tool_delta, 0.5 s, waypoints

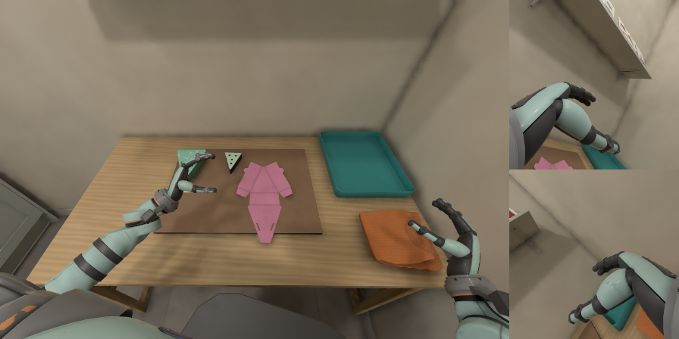R 346 377 212, -52 -9 85, 85 -3 52, 76, tips 13 -5 104, 18 83 106, 3 85 105. L -112 397 343, 99 -6 10, 11 44 -89, 76, tips 13 5 104, 18 -83 106, 3 -85 105. Camera 685, -1 75 67, 100 1 0

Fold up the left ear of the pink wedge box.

R478502620529481472491t500505500i500496500m500494499 L466444517496472504491t500495500i500504500m500506500
